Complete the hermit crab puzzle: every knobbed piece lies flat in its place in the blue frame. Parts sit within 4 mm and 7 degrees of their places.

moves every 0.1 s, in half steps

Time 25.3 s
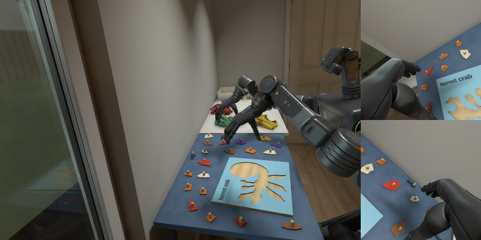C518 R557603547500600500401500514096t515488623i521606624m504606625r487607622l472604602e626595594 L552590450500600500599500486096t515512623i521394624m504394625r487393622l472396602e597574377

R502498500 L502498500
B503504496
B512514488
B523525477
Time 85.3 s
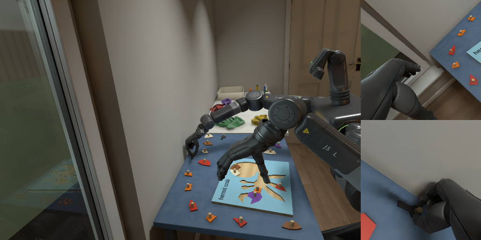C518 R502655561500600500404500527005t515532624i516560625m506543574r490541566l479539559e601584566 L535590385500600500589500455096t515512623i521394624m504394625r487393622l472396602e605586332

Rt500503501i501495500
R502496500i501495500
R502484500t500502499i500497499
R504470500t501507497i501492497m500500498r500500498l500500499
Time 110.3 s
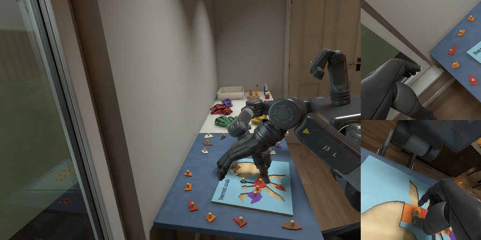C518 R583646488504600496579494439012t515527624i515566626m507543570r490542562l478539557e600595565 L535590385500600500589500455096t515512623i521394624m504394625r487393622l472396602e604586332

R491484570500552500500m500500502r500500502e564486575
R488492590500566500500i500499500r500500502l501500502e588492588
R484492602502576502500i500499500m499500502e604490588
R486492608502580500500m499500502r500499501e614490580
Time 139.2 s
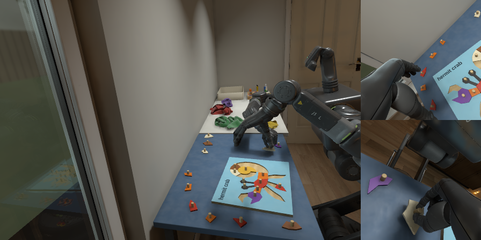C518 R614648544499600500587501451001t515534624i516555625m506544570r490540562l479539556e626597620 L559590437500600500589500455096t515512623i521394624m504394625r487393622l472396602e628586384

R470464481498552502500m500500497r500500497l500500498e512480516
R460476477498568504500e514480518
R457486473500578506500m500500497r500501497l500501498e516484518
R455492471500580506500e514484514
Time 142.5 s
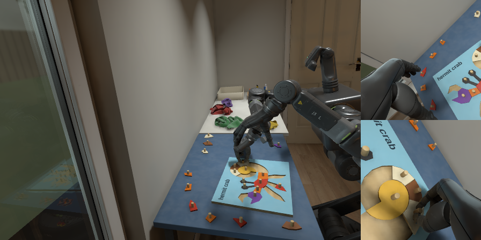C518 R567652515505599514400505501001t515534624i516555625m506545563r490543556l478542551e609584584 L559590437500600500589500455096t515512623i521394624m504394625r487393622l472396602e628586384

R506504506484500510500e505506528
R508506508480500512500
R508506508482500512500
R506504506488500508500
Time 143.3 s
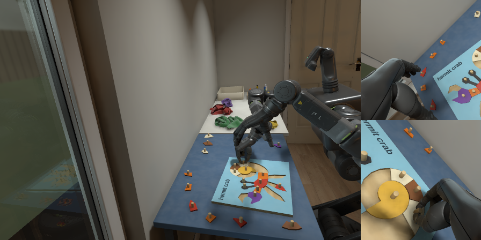C518 R568654516496600500400496501001t515534624i516555625m506545563r490543556l478542551e610587592 L559590437500600500589500455096t515512623i521394624m504394625r487393622l472396602e628586384

R502500502t501503499i501497499
Rt500499500i500501500
hold
R502496502t499498500i499502500
R502490502t500497500i500502500
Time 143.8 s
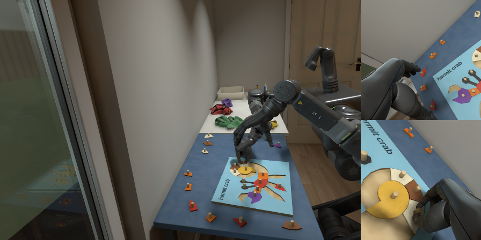C518 R568654516497600500400497501004t515532624i516557626m506545563r490543556l478542551e611587592 L559590437500600500589500455096t515512623i521394624m504394625r487393622l472396602e628586384

R502482500t500494500i499507500m500500502r500499501l500499501
R502474502i499508500m500501504r500499502l500498504
R498464510t500498500m500499507r500498506l500499503
R493458526t500501500m500499504r500499504l501499505e510470520
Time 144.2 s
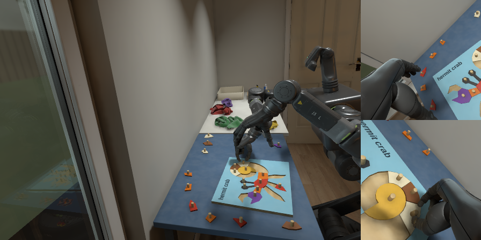C518 R567649517496600500400496501013t515527624i515565625m506545567r490541559l478540554e611584593 L559590437500600500589500455096t515512623i521394624m504394625r487393622l472396602e628586384

R487468554m500498505l501499504
R480482582m500499504r500498503l501499504
R474492601r500498503l500500502
R468490615500500498500m500500502r500499503e542492579
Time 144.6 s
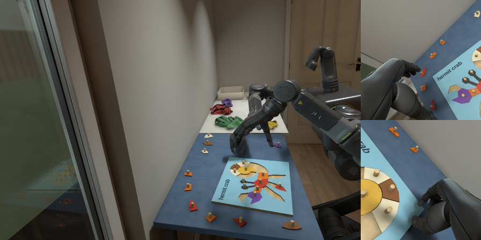C518 R563645532496600500400496501012t515528624i515566626m506543573r490539563l479539559e617581606 L559590437500600500589500455096t515512623i521394624m504394625r487393622l472396602e628586384

R468490619l500500501e548490577
R468490617m500501501e549494569
R468492619r500501501e549498561
R468494619r500501501
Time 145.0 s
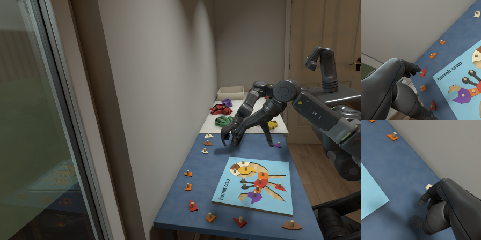C518 R556643558498600500400498501012t515528624i515566626m506544574r490539565l478539560e628580622 L559590437500600500589500455096t515512623i521394624m504394625r487393622l472396602e628586384

R467494621
R468498619500502498500
R468500619e533504531
R468502617e526504523
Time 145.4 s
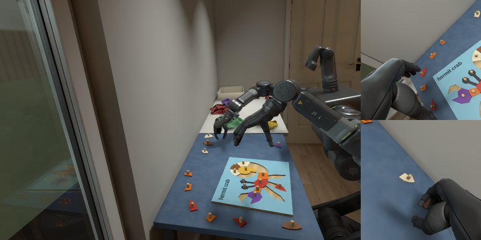C518 R549643583499600500400499501012t515528624i515566626m506544574r490540566l478539560e637581630 L559590437500600500589500455096t515512623i521394624m504394625r487393622l472396602e628586384

R468502619
R468502619500500500500
R467504621
R470506615
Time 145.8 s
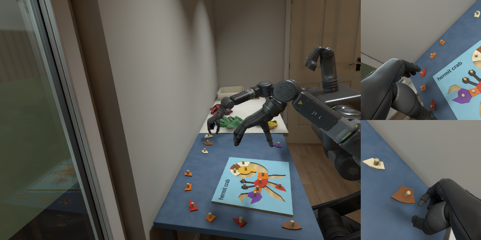C518 R541644609499600499400499502012t515528624i515566626m506544574r490540566l478539560e640584634 L559590437500600500589500455096t515512623i521394624m504394625r487393622l472396602e628586384

R472506603502498500500
R476506588e484514490
R485506562502500500500
R491506540
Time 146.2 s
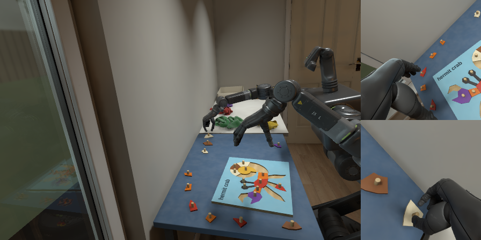C518 R536646628500600500400500501012t515528624i515566626m506544574r490540566l478539560e638588632 L559590438500600500589500455096t515512623i521394624m504394625r487393622l472396602e628586384

R496512520
R500516508
R502512502
hold
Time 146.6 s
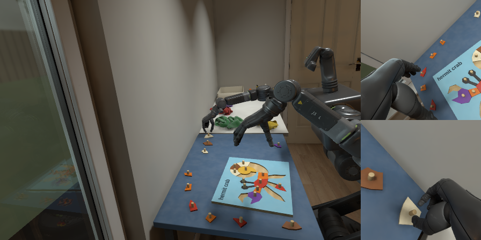C518 R535649630500600500400500501012t515528624i515566626m506544574r490540566l478539560e637590632 L559590437500600500589500455096t515512623i521394624m504394625r487393622l472396602e628586384

hold
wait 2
R502506500
R502516500
R502524500
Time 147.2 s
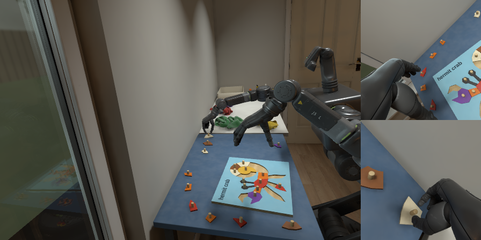C518 R535651630500600500400500501012t515528624i515566626m506544574r490540566l478539560e637591632 L559590437500600500589500455096t515512623i521394624m504394625r487393622l472396602e628586384

R502524502t500501501i500497500
R502518500t500504501i500495500
R502508500t500504500i500494500
Rt500506500i501494500
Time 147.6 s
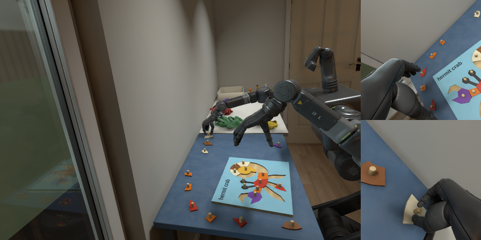C518 R535655630500600500400500501007t515531625i515562626m506544574r490540566l478539560e637593631 L559590438500600500589500455096t515512623i521394624m504394625r487393622l472396602e628586384

Rt500506500i501494500
Rt500505500i501494500
Rt500502499i500497499
Rt500508497i501492497m500500499r500500499l501500499
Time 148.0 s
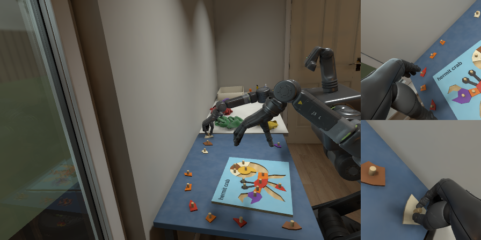C518 R535655630500600500400500501002t515534625i516558626m506544574r490540566l478539560e637593631 L559590437500600500589500455096t515512623i521394624m504394625r487393622l472396602e628586384

Rt501513495i502487495m500500497r500500497l501500497
Rt502515495i503486495
R502500500t502515495i503485494m500500497r500500497l501500497
Rt501512496i502487495m500500497r500500497l501500497
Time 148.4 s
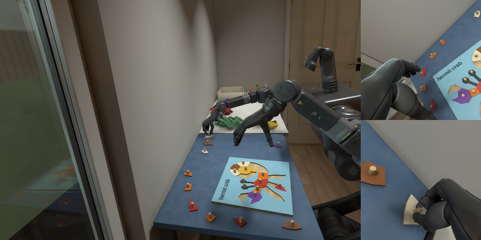C518 R535655630500600500400500501000t515535624i517557626m506544571r490540562l479539557e637593631 L559590437500600500589500455096t515512623i521394624m504394625r487393622l472396602e628586384

Rt501508498i500492497m500500497r500500497
Rt501507498i500494498m500500497r500500497l500500498
Rm500500497r500501498l500501498
R504490500m500500497
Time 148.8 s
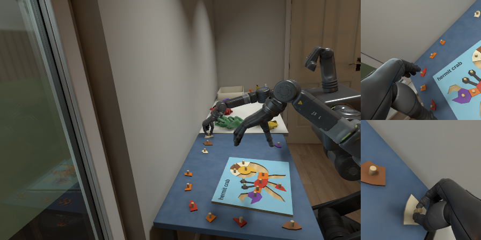C518 R535655630500600500400500501001t515535624i516557626m506544567r491540559l479539554e637593631 L559590437500600500589500455096t515512623i521394624m504394625r487393622l472396602e628586384

R504478500r499502499l500501499
R504464496500498500500
R506454486500496500500
R515452464500490500500e512470508
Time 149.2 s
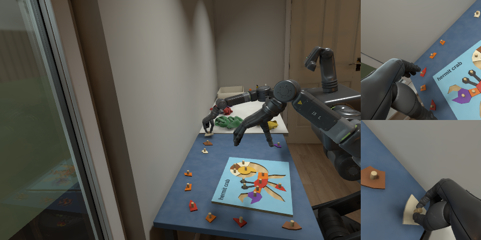C518 R536649629500600500400500500001t515535624i516557626m507544565r490542558l479540553e638591632 L559590438500600500589500455096t515512623i521394624m504394625r487393622l472396602e628586384

R525458437502480502500
R536470415502472502500
R544482397502468502500
R546488391502466502500t501509497i501492497l500501500e514488508
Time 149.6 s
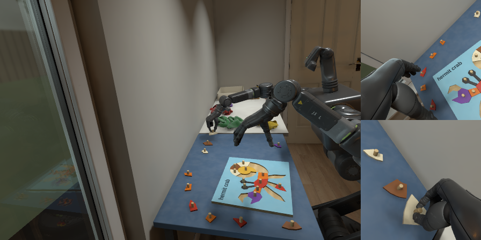C518 R543643612498600502402499481001t515535624i516557626m507544565r490542558l479541553e642586635 L559590437500600500589500455096t515512623i521394624m504394625r487393622l472396602e628586384

R546490389504464502500t501510497i501490497m500501499r500501499l500501499e508490504
R546492389502464502500t501511497i502489496m500501498r500501498e500492500
R546496387502464502500t501510498i502490497e494494496
R544494389502466504500t501511497i502489496l500500499e486494490
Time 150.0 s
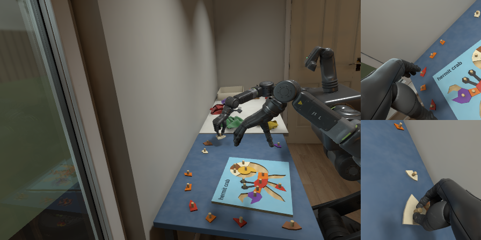C518 R552641588495600504410498456001t515535625i516557626m507545564r490543557l478541552e643584636 L559590437500600500589500455096t515512623i521394624m504394625r487393622l472396602e628586384

R548496387502464504500t501510497i501491497m500500499r500501499e484494488
R548496389500464502500t501508497i501492497
R546498389500464502500t501507498i501493498m500500501r500500501l501500501
R546500389500466504500m500499501
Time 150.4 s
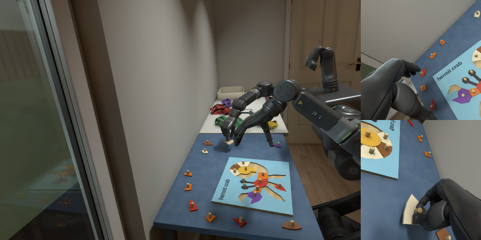C518 R561641563492600504425496434001t515535624i516557626m507545563r490543556l478541551e638583632 L559590437500600500589500455096t515512623i521394624m504394625r487393622l472396602e628586384

R546500389500464504500m500499501
R546498391500464504500t501507498m500500501e459494461
R546500391500464504500m500500501r500500501
R546502391500466504500
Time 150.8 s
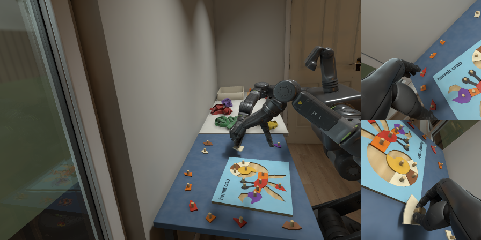C518 R570641539488599502445495417001t515535624i516557626m507545565r490543557l478541552e630583625 L559590437500600500589500455096t515512623i521394624m504394625r487393622l472396602e628586384

R548506389500466504500
R548504389500464506500
R546504389498464504500e453504433
R542504399498468504500e457502433
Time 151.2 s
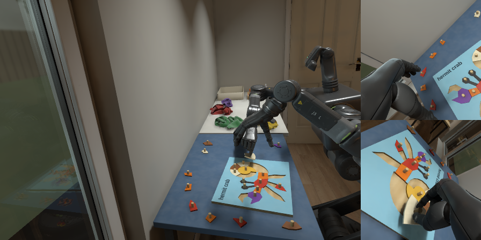C518 R580643515485599499468494405001t515535624i516557626m507544565r490543558l479541552e620584612 L559590437500600500589500455096t515512623i521394624m504394625r487393622l472396602e628586384

R538504413498472504500e465506437
R531506433498478502500
R521504454498484502500
R512516476498492502500
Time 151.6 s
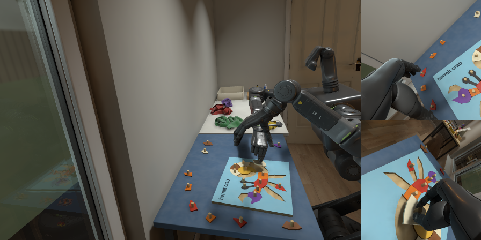C518 R586644499484599495485493401001t515535624i516557626m507544565r490543558l479541552e614586601 L559590437500600500589500455096t515512623i521394624m504394625r487393622l472396602e628586384

R506532490498496502500
R504534498
R502518500
R502502500500500500500
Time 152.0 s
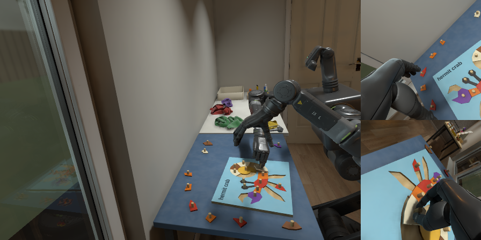C518 R586650498483598494487492401001t515535624i516557626m507544565r490543558l479541552e613590600 L559590437500600500589500455096t515512623i521394624m504394625r487393622l472396602e628586384

hold
hold
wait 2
R500496502
hold
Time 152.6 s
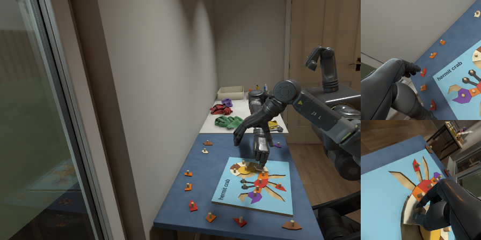C518 R586650498483598494487492401001t515535624i516557626m507544565r490543558l479541552e613590599 L559590437500600500589500455096t515512623i521394624m504394625r487393622l472396602e628586384

R502496502
R502496502
hold
R502498502
R504500504498494502500
R504504504494490504500
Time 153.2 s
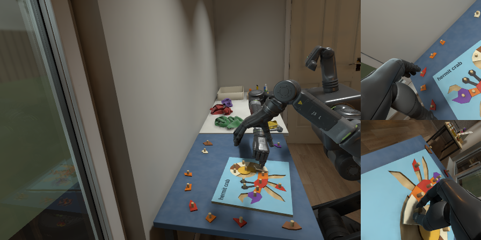C518 R586650498483598494489492401001t515535624i516557626m507544565r490543558l479541552e613590600 L559590437500600500589500455096t515512623i521394624m504394625r487393622l472396602e628586384

R504506504
R504506504498498500500
R506504502
R506502502500500498500
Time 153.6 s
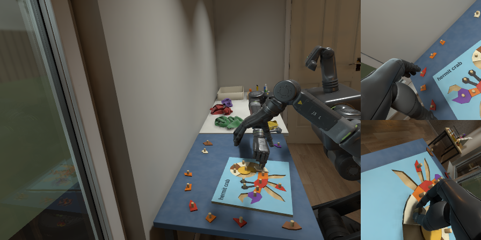C518 R587652498482598491492489401001t515535624i516557626m507544565r490543558l479541552e614592601 L559590437500600500589500455096t515512623i521394624m504394625r487393622l472396602e628586384

R502502502502500492500
R496504500506500482500
R494506498508500478500
R494506498506500480500
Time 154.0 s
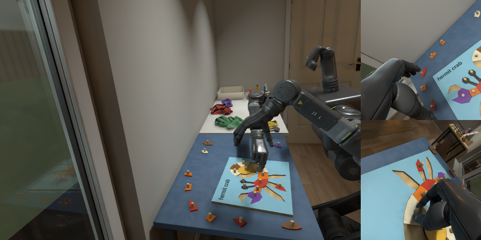C518 R586653498493600495491494401001t515535624i516558626m507544565r490543558l479541552e613593598 L559590437500600500589500455096t515512623i521394624m504394625r487393622l472396602e628586384

R498502500502500488500e494502486
hold
hold
R502498500500500500500
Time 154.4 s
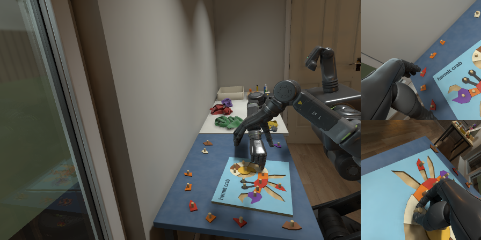C518 R586654498498600496491496401001t515535624i516558626m507544565r490543558l479541552e612593597 L559590437500600500589500455096t515512623i521394624m504394625r487393622l472396602e628586384

hold
Rt501505499i501494498
R502500502t500502500i500498500
Rt500499500i500501500
Ri500501500
Rt500498500i500502500
R502496502t500497500i500502500
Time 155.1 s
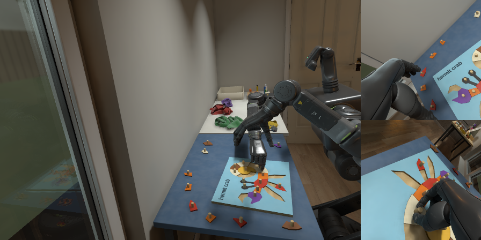C518 R586654498499600496491496401003t515534624i516560626m507545565r490543558l479541552e612593597 L559590437500600500589500455096t515512623i521394624m504394625r487393622l472396602e628586384

R502490502t500493500i499506499m500500501r500499501l500499501
R502482500t500493500i499506499m500500502r500500503l500498504
R502474502t500497500m500497505r500498506l500499503
R498464510500502500500m500498505l500500503
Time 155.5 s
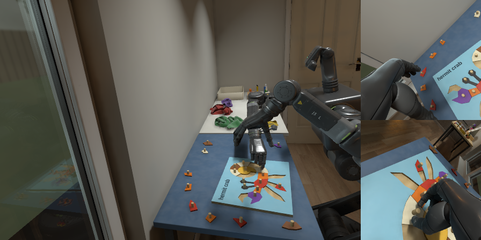C518 R586651498499600496491496401012t515527625i515565625m507543568r490542561l478540555e612592597 L559590437500600500589500455096t515512623i521394624m504394625r487393622l472396602e628586384

R490460522500506500500m500499504l500500503
R475470545500512500500r500500502l500500502
R463482571502518500500m499500502r500500502l500500502e521486546
R452488591502524500500e527486555
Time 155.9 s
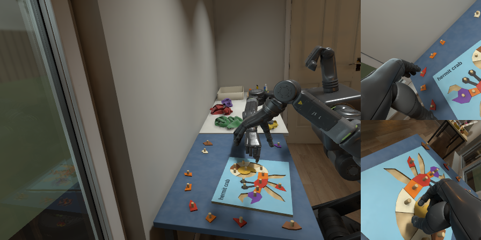C518 R580645510498600497480497402012t515528625i515566625m506542572r490540566l478540558e617588607 L559590437500600500589500455096t515512623i521394624m504394625r487393622l472396602e628586384

R446490601500528500500m500501502e533490559
R442492605500530500500l501499501e533494555
R442492605502530500500
R442494605502528498500m500501501
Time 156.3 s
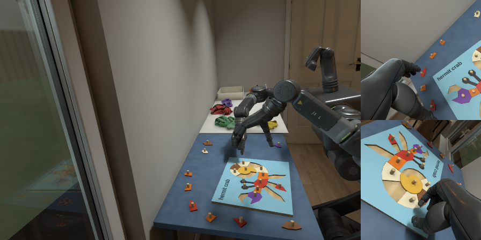C518 R569644529498600497462497408012t515528625i515566625m507543573r490540566l479539559e623587616 L559590438500600500589500455096t515512623i521394624m504394625r487393622l472396602e628586384

R444492605502528500500
R444496605502528500500
R442496605502530500500e521496524
R444500605500530500500e516496518
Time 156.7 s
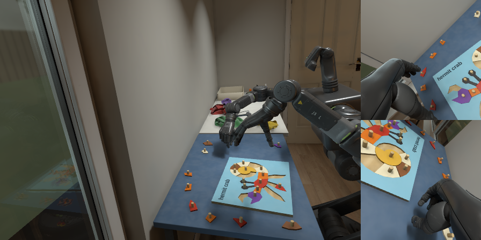C518 R556643552499600499443498418012t515528625i515566625m507544574r490540566l479539560e628588623 L559590437500600500589500455096t515512623i521394624m504394625r487393622l472396602e628586384

R444500605500528500500
R444502603502528500500
R442504605502530500500
R442506605502530500500
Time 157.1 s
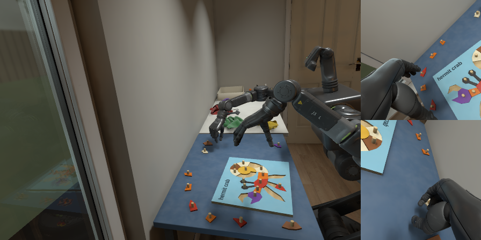C518 R544644574499600499427499432012t515528625i515566625m507544574r490540566l479539560e630589625 L559590437500600500589500455096t515512623i521394624m504394625r487393622l472396602e628586384

R444506603500528498500e492506490
R452504591500524500500
R458504577502522500500
R471506553502516500500
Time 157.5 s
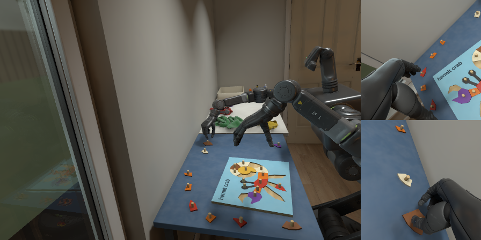C518 R533645594500600499415500447012t515528625i515566625m507544574r490540566l479539560e628591623 L559590437500600500589500455096t515512623i521394624m504394625r487393622l472396602e628586384

R483508532502510502500
R494514518
R498516510
R500510504500500500500
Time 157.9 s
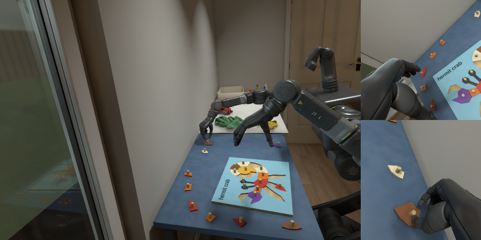C518 R530648599500600500413500451012t515528625i515566625m507544574r490540566l479539560e627593621 L559590437500600500589500455096t515512623i521394624m504394625r487393622l472396602e628586384

hold
hold
hold
hold
R502508500
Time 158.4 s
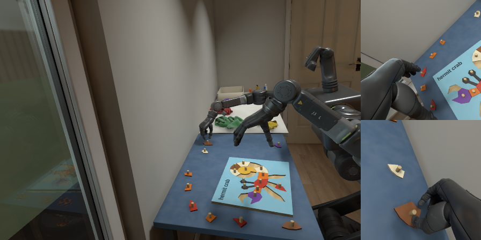C518 R530649599500600500413500451012t515528625i515566625m507544574r490540566l479539560e627593621 L559590437500600500589500455096t515512623i521394624m504394625r487393622l472396602e628586384

R502516500
R502524500
R502522502t500503500i500498500
R504516502t500506500i500495500
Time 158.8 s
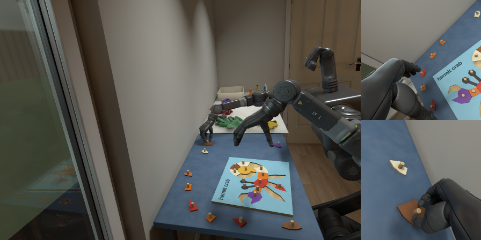C518 R530654599500600500413500451010t515529625i515565625m507544574r490540566l479539560e626596621 L559590437500600500589500455096t515512623i521394624m504394625r487393622l472396602e628586384

R502508502
R502502500t500505500i501495500
Rt500505500i501495500
Rt500505500i501495500
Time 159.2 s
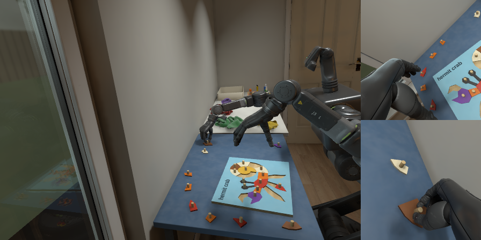C518 R530655599500600500413500451002t515535625i516560626m507544574r490540566l479539560e626597621 L559590437500600500589500455096t515512623i521394624m504394625r487393622l472396602e628586384

Rt500501500i500499500
R502496502t500506498i500494498m500500499r500500499l500500499
R502484502t501511496i502489496m500500497r500500497l500500497
R504470500t501514495i502486495l501500497
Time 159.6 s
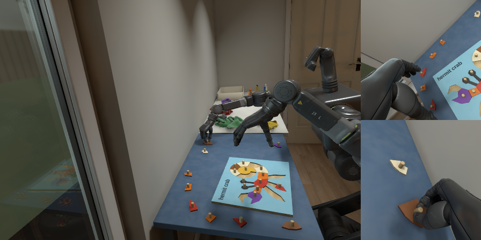C518 R530653599500600500413500451000t515537624i516559625m507544572r490540564l479539558e626596621 L559590437500600500589500455096t515512623i521394624m504394625r487393622l472396602e628586384

R508458492m500500497r500500497e502472506
R514456478500496498500t501514495i502486495m500500497r500500497l501501498
R527454455502492498500m500500497l500500498
R541460431504490498500m500500497r500500497l500500498
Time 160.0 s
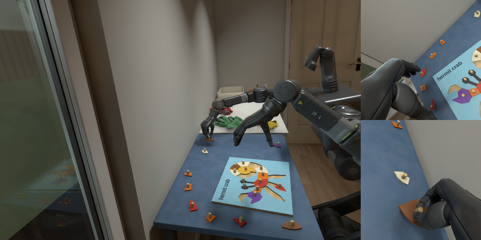C518 R534644592501600501415501448000t515537624i516558625m507544569r490540561l479539555e628590623 L559590437500600500589500455096t515512623i521394624m504394625r487393622l472396602e628586384

R554472413504488498500m500500497l500500498
R560484401504486496500m500500497r500501497l500501498e506468504
R562490397504484496500e498468496
R562490395504484496500t502514495m500500497r500501498l500501498
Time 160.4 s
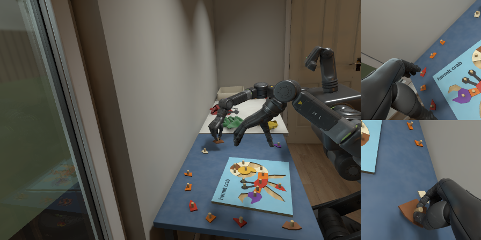C518 R546641571502600505421505439000t515537624i516558625m507544565r490541558l479540553e630583624 L559590437500600500589500455096t515512623i521394624m504394625r487393622l472396602e628586384

R562494397504484496500
R562496397504484496500
R562498397506486496500m500501499r499501499l500501499
R562500397506486498500e473478461
